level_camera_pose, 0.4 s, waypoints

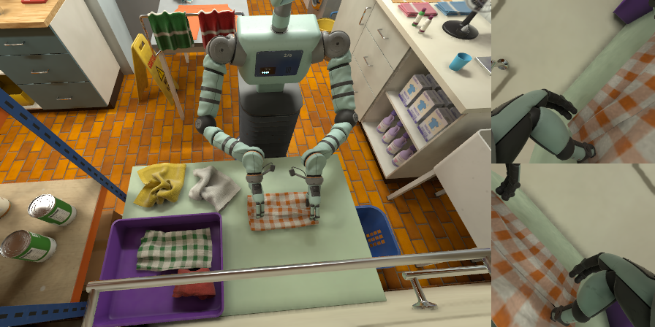R 61 847 287, 3 94 -34, 7 -35 -94, 52, tips 12 7 105, 18 71 106, 3 71 105. L 261 849 278, 3 94 -34, -7 34 94, 52, tips 13 -7 104, 18 -71 105, 4 -71 105. Base. Camera 1716, 1 86 50, 100 -1 0
R515712322503594466507465406052t500500500i500500500m500500500 L565712320503594466493534594052t500500500i500500500m500500500 B500500500

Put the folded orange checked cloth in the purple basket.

R516712319503594466507465406052 L566712317503594466493534594052m500499500
